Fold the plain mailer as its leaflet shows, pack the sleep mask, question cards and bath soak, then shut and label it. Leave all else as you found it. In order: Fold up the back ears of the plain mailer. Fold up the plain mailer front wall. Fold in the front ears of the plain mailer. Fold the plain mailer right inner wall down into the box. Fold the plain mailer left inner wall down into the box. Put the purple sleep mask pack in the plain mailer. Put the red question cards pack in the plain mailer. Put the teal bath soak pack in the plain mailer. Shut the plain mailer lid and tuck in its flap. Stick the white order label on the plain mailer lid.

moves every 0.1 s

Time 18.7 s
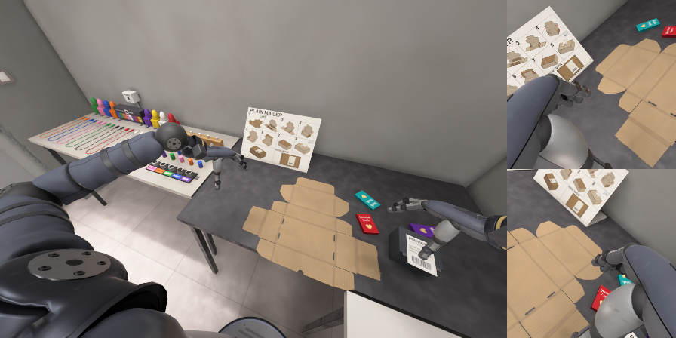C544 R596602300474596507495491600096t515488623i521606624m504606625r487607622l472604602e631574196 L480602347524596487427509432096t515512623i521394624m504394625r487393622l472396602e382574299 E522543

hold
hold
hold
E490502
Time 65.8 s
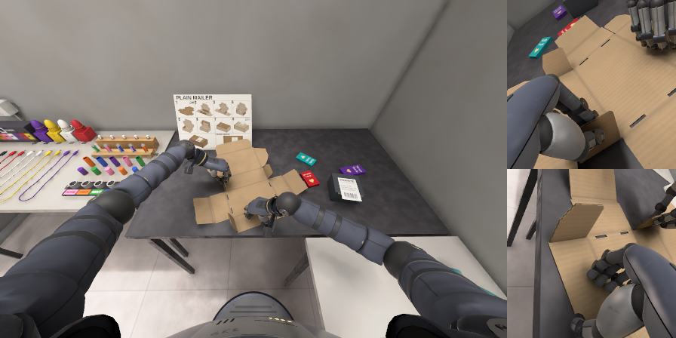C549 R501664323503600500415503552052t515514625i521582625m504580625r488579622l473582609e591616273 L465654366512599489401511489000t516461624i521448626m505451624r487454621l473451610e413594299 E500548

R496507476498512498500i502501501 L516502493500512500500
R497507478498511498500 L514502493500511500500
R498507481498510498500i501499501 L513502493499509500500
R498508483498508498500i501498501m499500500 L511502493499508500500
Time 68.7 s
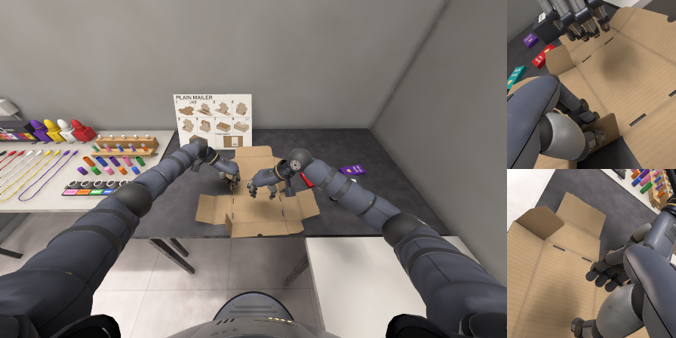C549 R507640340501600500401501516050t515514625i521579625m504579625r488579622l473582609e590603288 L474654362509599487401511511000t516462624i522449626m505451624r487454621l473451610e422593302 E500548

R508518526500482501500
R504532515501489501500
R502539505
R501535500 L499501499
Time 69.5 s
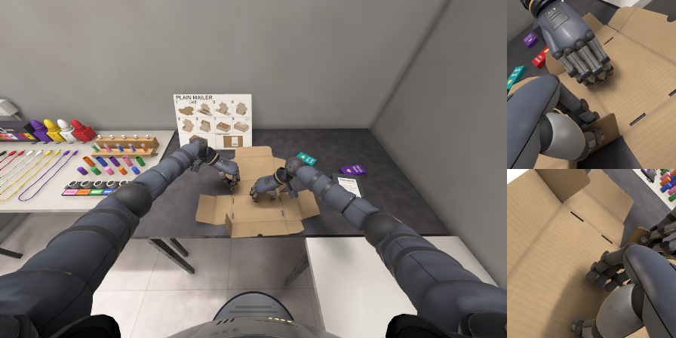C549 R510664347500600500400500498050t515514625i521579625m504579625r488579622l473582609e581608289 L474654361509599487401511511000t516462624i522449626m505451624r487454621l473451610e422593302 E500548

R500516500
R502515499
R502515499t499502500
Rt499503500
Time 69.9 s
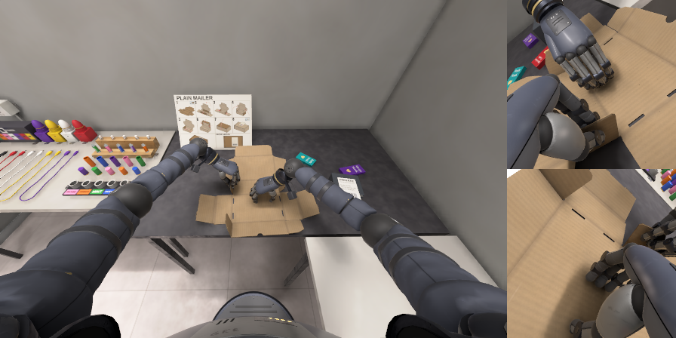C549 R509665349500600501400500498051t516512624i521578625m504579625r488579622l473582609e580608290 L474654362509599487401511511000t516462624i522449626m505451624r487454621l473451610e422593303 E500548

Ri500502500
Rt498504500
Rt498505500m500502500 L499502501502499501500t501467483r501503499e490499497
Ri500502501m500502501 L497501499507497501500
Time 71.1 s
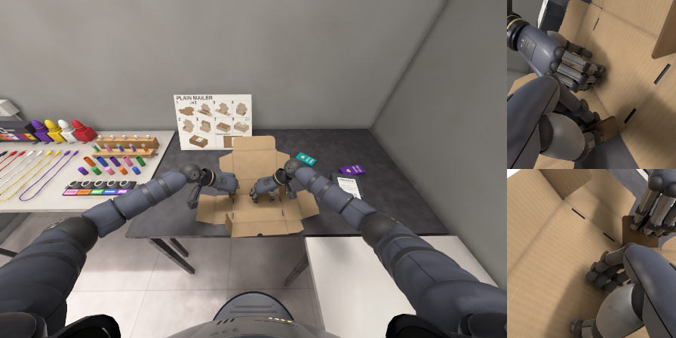C549 R509665348500600501400500498051t516513625i521579626m504579625r488579622l473582609e580608290 L473654353506589545401501510000t514462624i522450626m503451624r488452622l473451610e394599283 E500548

L502509484520500501500
Rt496507499i500503500 L502510486514500501500
L502510489508500500500
L502511490505500500500
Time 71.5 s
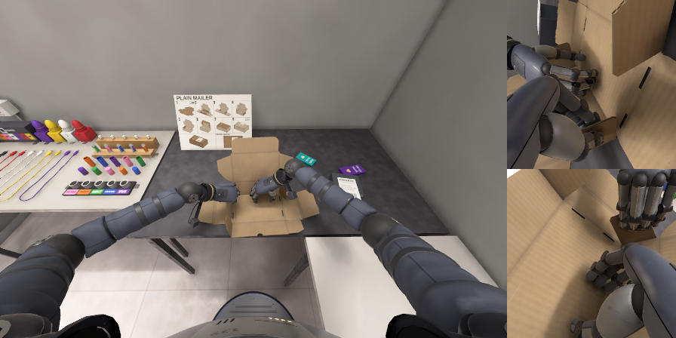C549 R509665348499600501400499498051t516513624i521579625m504580625r488579622l473582609e580608290 L474656349505579561401498510000t514463624i522450625m503451624r488452622l473451610e389602275 E500548

L501512491503500500500t504466483r500503498
L501513492
R501508498 L501514494
R501495495t496508499l499500500 L501515496
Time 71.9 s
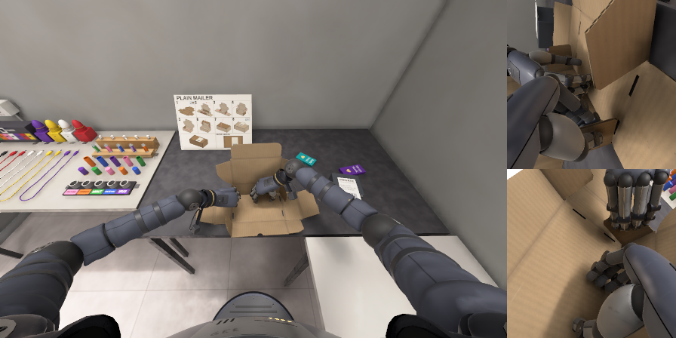C549 R510664348500600501400500498048t513517624i521581625m504580625r488579622l474582609e581608290 L475659346505576565401498510000t513463624i522450625m503451623r488452621l473451610e389604271 E500548

R501475490499501500500 L501517497
R501454485500505501500t501498501i500499500l498500501 L500516499t506466483m502507497
R500454481501513502500t503495501i500498500m500499500 L500515500
R497469478501523504500t503494501 L499515501
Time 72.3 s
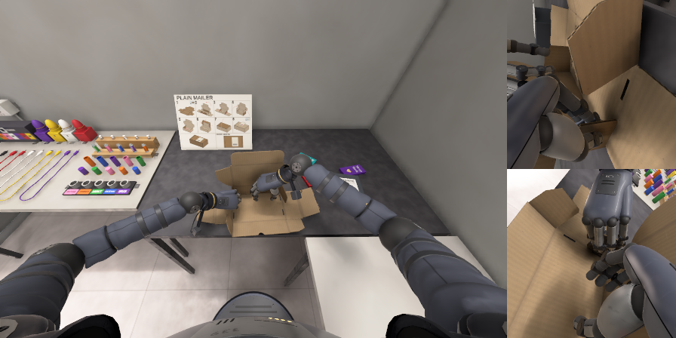C549 R509648340498600502401498512048t514517624i521580626m504580626r488579622l472582610e590606286 L475661346506576565401499510000t512462624i522450625m505451624r488452621l473451610e389605270 E500548

R495483478501530506500m500499499 L499516500498501501500i497520490
R494489479502532506500i500499500
R494491480502532506500
R493492480502532506500
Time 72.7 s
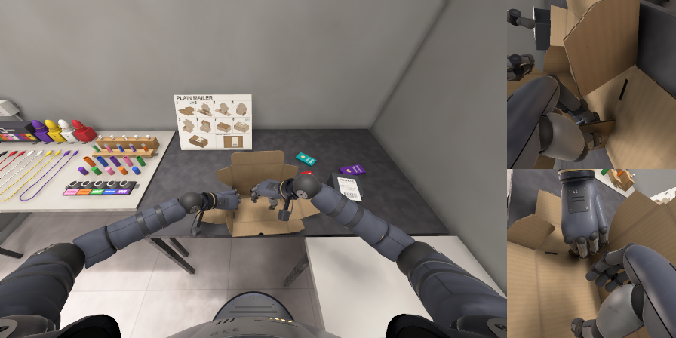C549 R507643330491599508417488555050t515514625i521579626m504579625r488579622l472582610e597612274 L475661346506575565401499511000t512462624i521450625m505451624r488452621l473451610e389605271 E500548

R492495478504532507500l501500499
R490500475508531508500
R488505472511529508500
R487510470513526508500 L498514500
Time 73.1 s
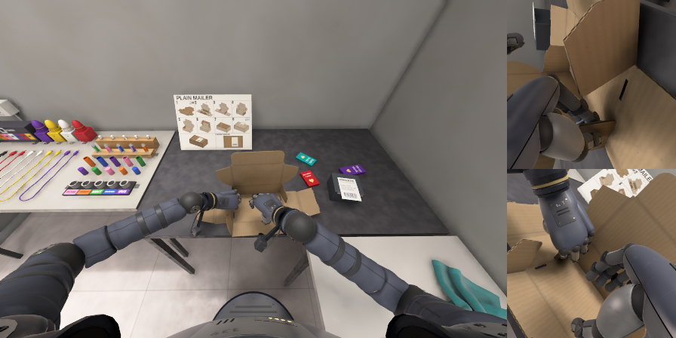C549 R503642321487596523446474580050t515514625i521579626m504579625r488579622l473582609e590625253 L475661346506575565401499511000t511462624i521450625m505451624r488452621l473451610e389605271 E500548

R486514470514523507500
R486518472515520506500
R486521474515518506500
R489526481514514505500
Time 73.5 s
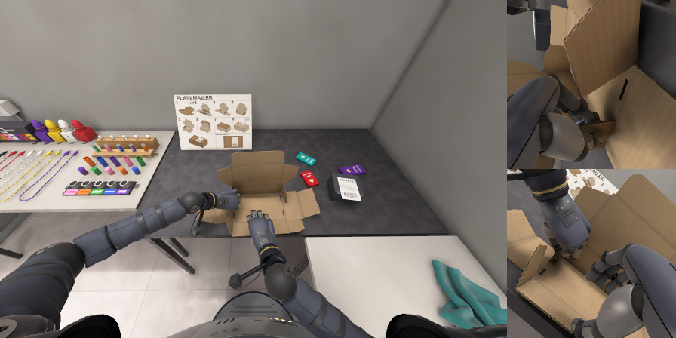C549 R497648309487587547477451584050t515514625i521579626m504579625r488579622l473582609e575632221 L475661346506575565401499511000t511462624i521450625m505451624r488452621l473451610e389605271 E500548

R493534492513508503500e484497467
R496533505510503502500
R498523515505500501500
R499511520502500501500
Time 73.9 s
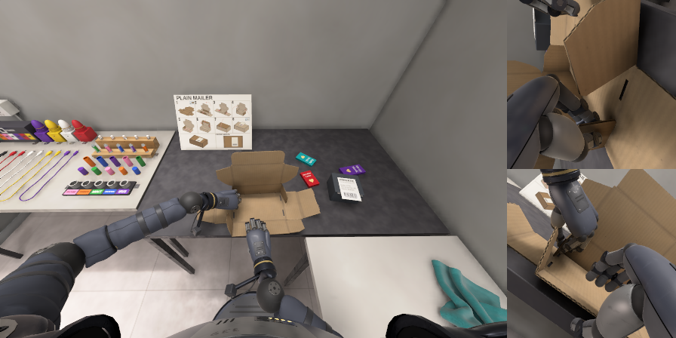C549 R495659309488579560484439578050t515514625i521579626m504579625r488579622l473582609e571632214 L475661346506575565401499511000t511462624i521450626m505451624r488452621l473451610e389605271 E500548

R499504522
R499502517
R500501510
hold
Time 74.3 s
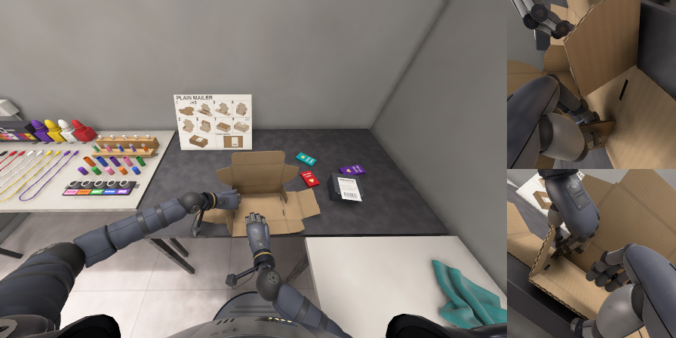C549 R495660315487579560485438577050t515514625i521579626m504579625r488579622l473582609e569633218 L476661346506575565401499511000t511462624i521450626m505451624r488452621l473451610e389605271 E500548

hold
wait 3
R500502502
hold
hold
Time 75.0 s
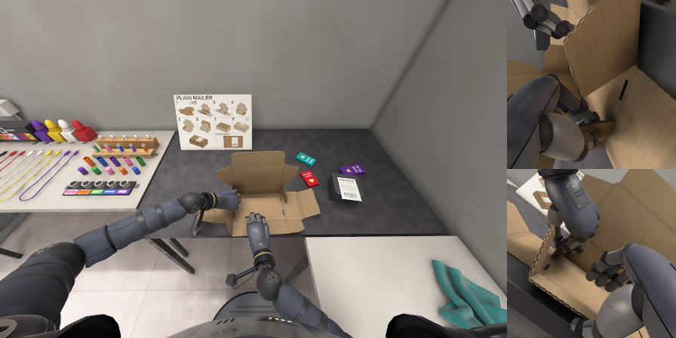C549 R495660315488579560485438577050t515514625i521579626m504579625r488579622l473582609e569633218 L476661346506575565401499511000t511462624i521450626m505451624r488452621l473451610e389605271 E500548

hold
R501494505
R502487508
R501483512498501499500
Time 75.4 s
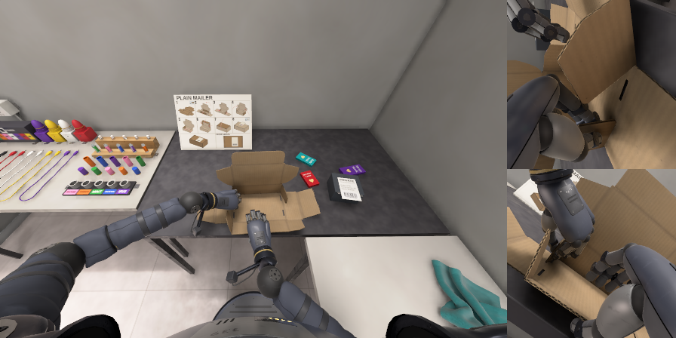C549 R496657317488579560485439577051t515514625i521579626m504579625r488579622l473582609e569633219 L476661346506575565401499511000t511462624i521450626m505451624r488452621l473451610e389605271 E500548

R500482515496501499500
R498484518495500499500
R498486520495500499500
R498490520495500499500t500503499
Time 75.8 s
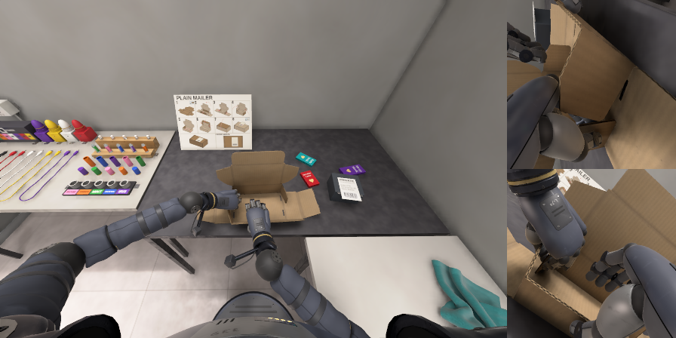C549 R495651322489582556485443581053t515511625i521579626m504579625r488579622l473582609e567635226 L476661346506575565401499511000t511462624i521450626m505451624r488452621l473451610e389605271 E500548

R499494520495500499500
R499497518495500499500t500505499e498501522
R499499515496500499500t500506500 L497514499498500501500
R499500509t500507500 L497515498503500501500
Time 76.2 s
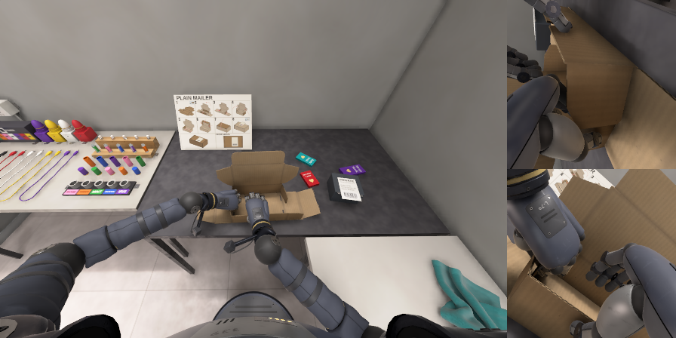C549 R495649329491586550484450585053t515511624i521579626m504579625r488579622l473582609e566635234 L475661346506575566401499511000t511462624i521450626m505451624r488452621l473451610e389605270 E500548

R500501505499500500500 L497515498508499502500
Rt500507500 L497515497510499502500
L497515498509500502500
Rt500507500 L497514499505500502500
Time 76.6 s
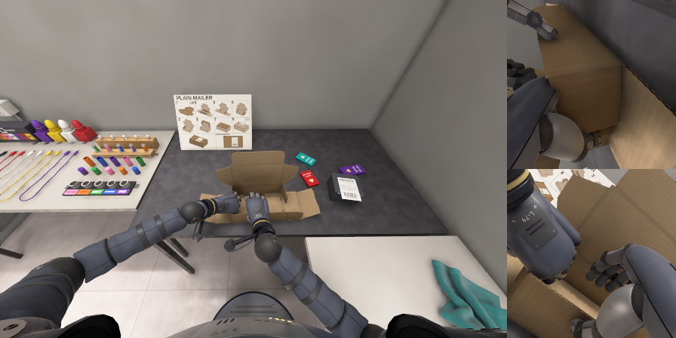C549 R495649329490587549484450585052t515513625i521579626m504579625r488579622l473582609e565635235 L475661346505563577401496510000t511462624i521450626m505450625r487451622l473451610e390610264 E500548

Rt500507499
L497514499
Rt500507499
R500500501t500508499
R503499495499500500500
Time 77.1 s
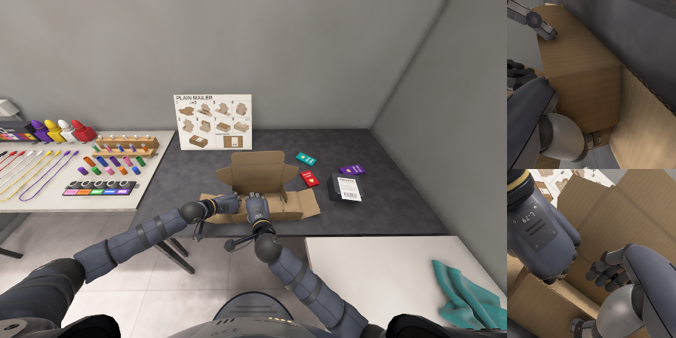C549 R495649329490587549484450585051t515514624i521579626m504579625r488579622l473582609e565635235 L475662346505564577401496510000t511462624i521450626m505450625r487451622l473451610e390610264 E500548

R509498488497500500500
R526499489497500499500
R543499494497501499500t500497501
R552500499t500494501e547487492
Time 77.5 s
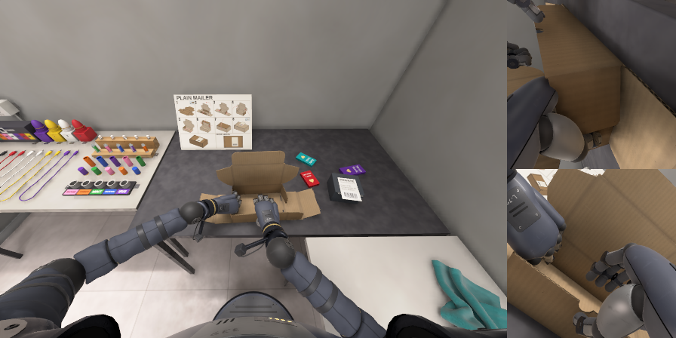C549 R506648325491588546484453587045t515520624i521579626m504579625r488579622l473582609e575633230 L476662346505564577401496510000t511462624i521450626m505450625r487451622l473451610e390611264 E500548

R555501502498501500500e550483494
R553503504498502500500e546480494
R547504505e540480494
R539504506499501499500e532481495
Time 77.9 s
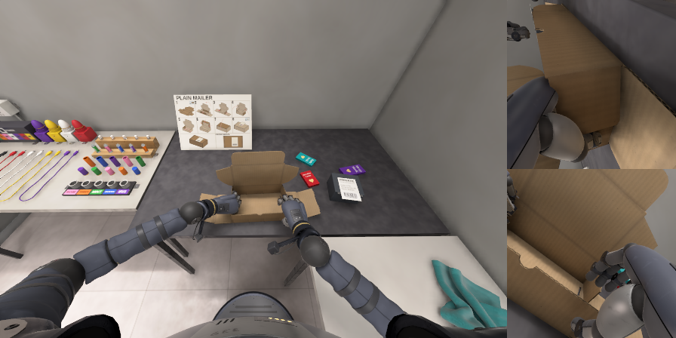C549 R528648325492589544486455588050t515515624i521579626m504579625r488579622l473582609e594625228 L475661346505564577401496510000t511462624i521450626m505450625r487451622l473451610e390611263 E500548

R531504505499501499500e523485497
R517502504
R505502502
hold
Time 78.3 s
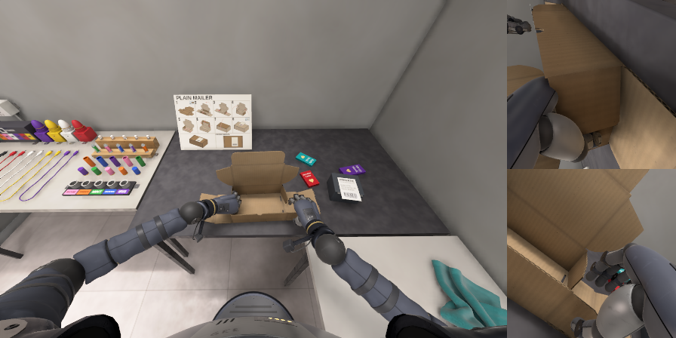C549 R537649326493590544486456589050t515515624i521579626m504579625r488579622l473582609e601621227 L475661346505564577401496510000t511462624i521450626m505450625r487451622l473451610e390611263 E500548

hold
hold
hold
R498501502
hold
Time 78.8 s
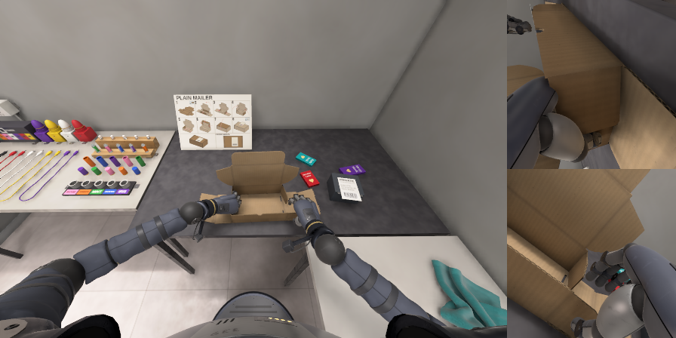C549 R536649326493590544486456589050t515515624i521579626m504579625r488579622l473582609e601621227 L475661345505564577401496510000t511462624i521450626m506450625r487451622l473451610e390611263 E500548

hold
hold
R510507509501501500500
R518512518502502501500
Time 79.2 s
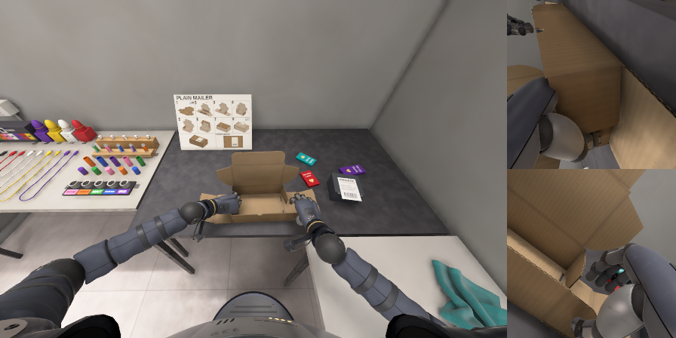C549 R539651328493589545487455588050t515515624i521579626m504579625r488579622l473582609e601621227 L476661346505564577401496510000t511462624i521450626m506450625r487451622l473451610e390611263 E500548

R512508527505500502500
R499500532507496504500
R484497532506493504500
R472497529503490503500
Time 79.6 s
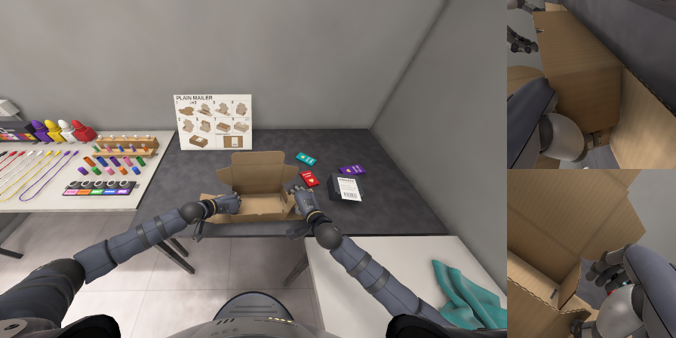C549 R538651339487585551485448584052t515512624i521579626m504579625r488579622l473582609e600622233 L475661346505564577401496510000t511462624i521450626m505450625r487451622l473451610e390611264 E500548

R464499520496485500500
R462502510488481497500t500503500
R465506501481480493500t501503500
R470510494477481490500
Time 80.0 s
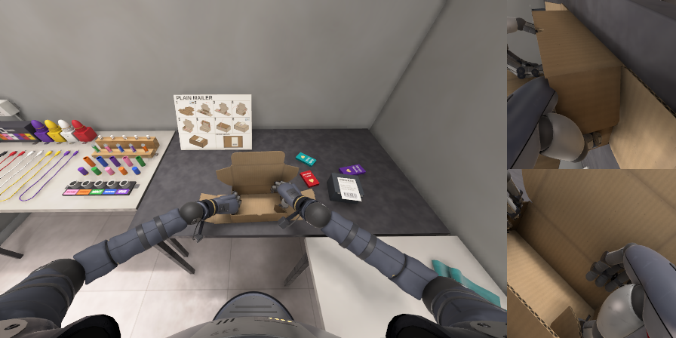C549 R521653342481594529458466584050t514515624i521579626m504579625r488579622l473582609e604616255 L475661345505564577401496509000t511462624i521450626m505450625r487451622l473451610e390611263 E500548

R476509490479483489500t502502500
R482507490483487491500 L497513500
R489504494490493495500t502500500
R497501499498499499500
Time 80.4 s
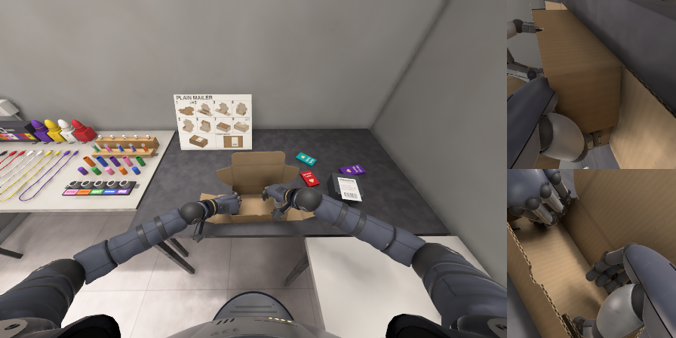C549 R515655338489599507442487581048t515516624i521579626m504579625r488579622l473582609e603608271 L476661345505564577401496510000t511462624i521450626m506450625r487451622l473451610e390611263 E500548

R508494506507506504500t502499500
R517486511513511508500
R522476513513508509500t501498500e518495479
R522470513509501506500
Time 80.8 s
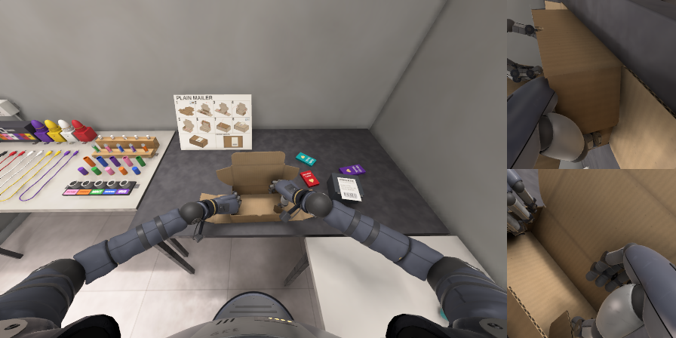C549 R522647342480595525453469583049t516515624i521579626m504579625r488579622l473582609e607609264 L475662346505564577401496510000t511462624i521450626m506450625r487451622l473451610e390611263 E500548

R519473511502489500500t500499500
R517482507497479495500t499500500
R518489505495475492500t499500500
R519494503495474492500
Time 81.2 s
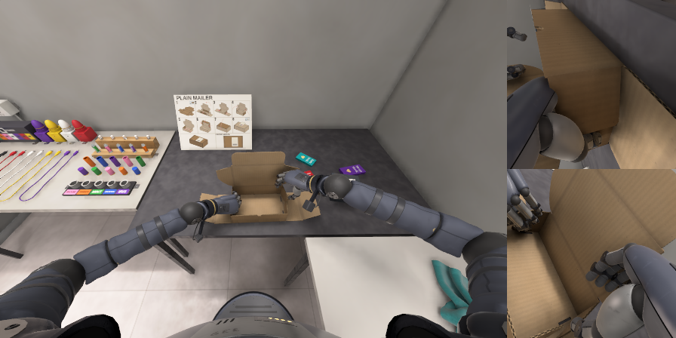C549 R530640344482597516429476566050t516515624i521579626m504579625r488579622l473582609e617591271 L475662345505564577401496510000t511462624i521450626m505450625r487451622l473451610e390611263 E500548

R520497502496473492500
R521498502496472491500
R522499502496471491500
R525502502497469493500
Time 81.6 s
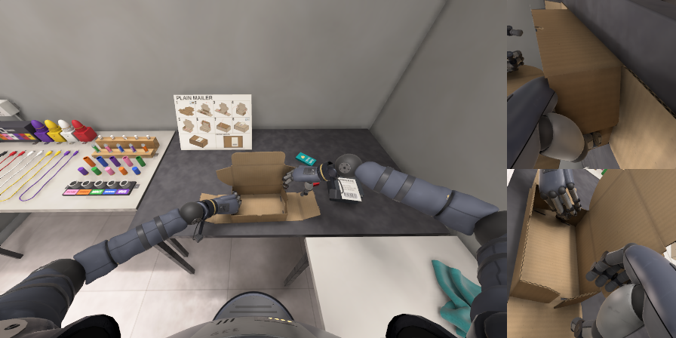C549 R540639343490599505406489532050t515514624i521579626m504579625r488579622l473582609e619580277 L475662345505564577401496510000t511462624i521450626m506450625r487451622l473451610e390611263 E500548

R532509502498472497500
R540522502499482505500
R543529503500491510500
R536527503501497509500
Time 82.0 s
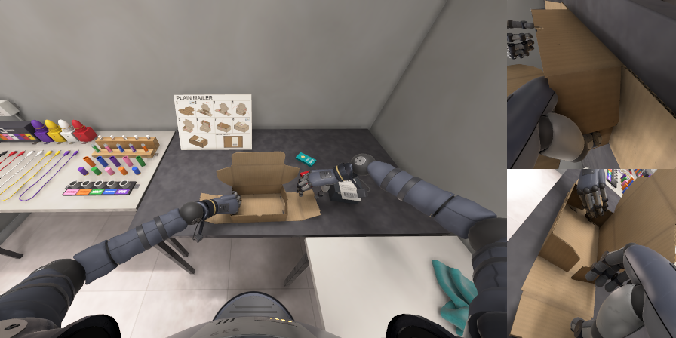C549 R554646343483599501402483510050t515514624i521579626m504579625r488579622l473582609e619584275 L476662345505564577401496510000t511462624i521450626m505450625r487451622l473451610e390611263 E500548

R524519503501499507500
R510510502
R502504502
hold
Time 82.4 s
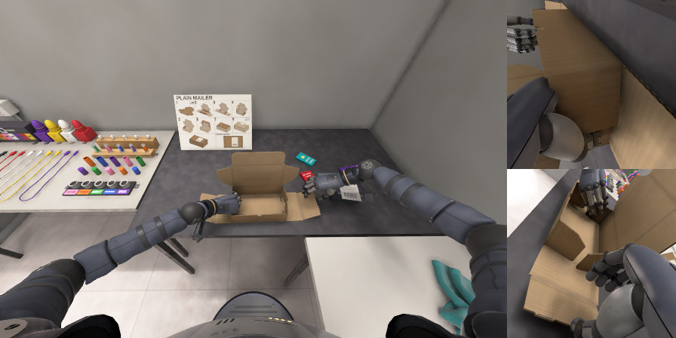C549 R561651344477597502403477509050t515514624i521579626m504579625r488579622l473582609e618587273 L475662345505564577401496510000t511462624i521450626m505450625r487451622l473451610e390611263 E500548

hold
R500513500500501501500t500496500i500504500m500504500r500505500l499504500
R499524498500501504500
R493526498500501509500l500502500
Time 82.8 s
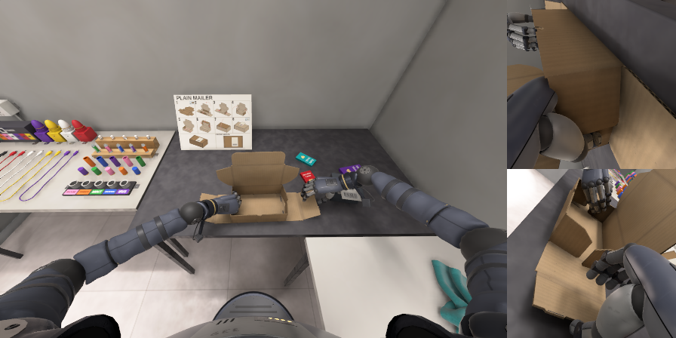C549 R560656343474597503404474510055t515512624i521582626m504582625r488583622l472585609e617590273 L475662345505564577401496510000t511462624i521450626m505450625r487451622l473451610e390611263 E500548

R487520499501501514500l500501500
R480512499502500519500
R477504499502500520500
R477501500501500514500
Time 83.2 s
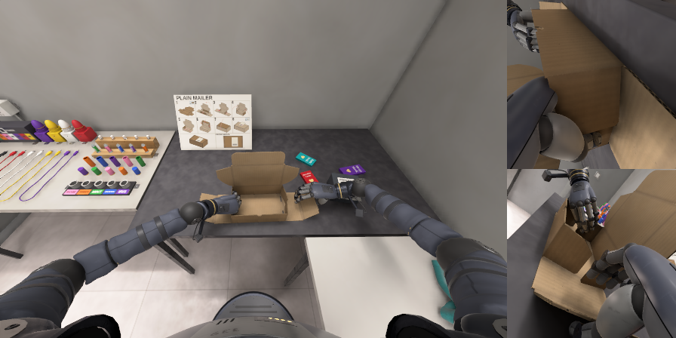C549 R551660342449586505415448509058t515510624i521583626m504583625r488584622l472586609e611600271 L475662345505564577401496510000t511462624i521450626m505450625r487451622l473451610e390611263 E500548

R480498501500500506500
R484485502e505494501
R485472502500500499500e513485500
R482465501500500495500
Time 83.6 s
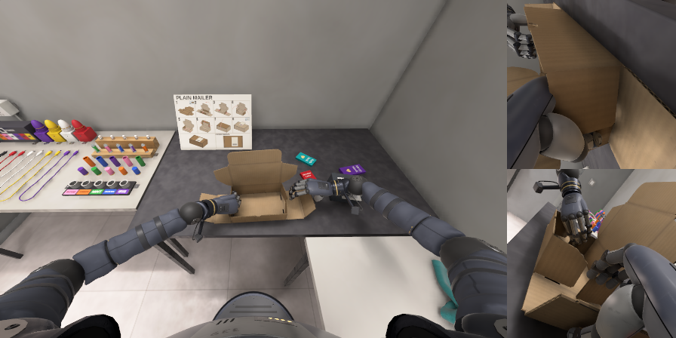C549 R544652342448585506415448509065t515503624i521583626m504583625r488584622l472586609e612598271 L475661346504563577401495509000t511463624i521450625m505451625r488453621l473451610e390611263 E500548

R476465501499500491500t500508501
R468469501498499487500t500511501 L498513500
R461476501497499484500t501514501
R456484502497500483500t502518501
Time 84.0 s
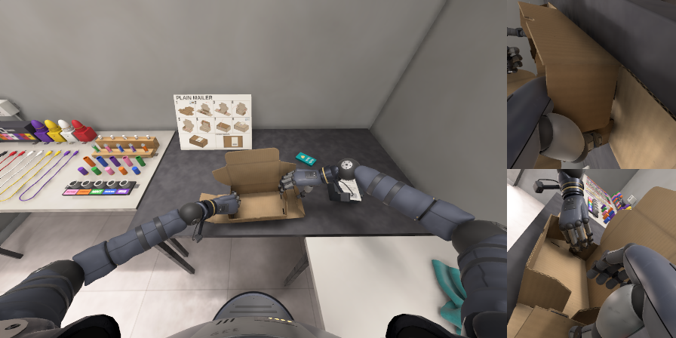C549 R532640341467594503406467510060t514509625i521583626m504583625r488584622l472586609e615589276 L475661346504563578401496509000t511464624i521451625m505452624r488454620l473451610e390611263 E500548

R456492502498501483500t502513500
R458499501499500485500t501504500e479486532
R461504501499500489500t500496500e477490529 L498513500
R467511501499500492500t500494500
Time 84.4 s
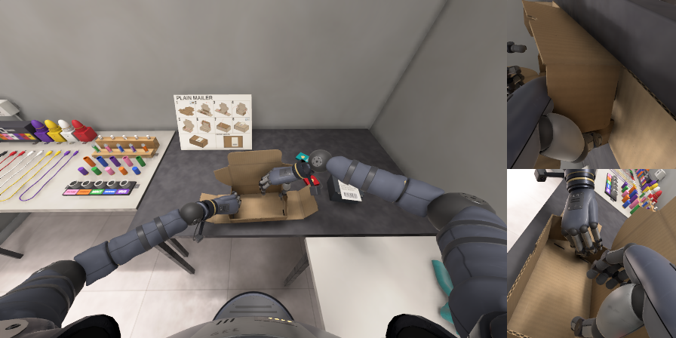C549 R515641341486599501401486510054t515514625i521583626m504583625r488584622l472586609e606584290 L475662345504563577401495509000t511463624i521451625m505452624r488453620l473451610e391611263 E500548

R475516501500500495500
R486512501500500497500
R499503501500500500500
R517489503500500505500t500499500
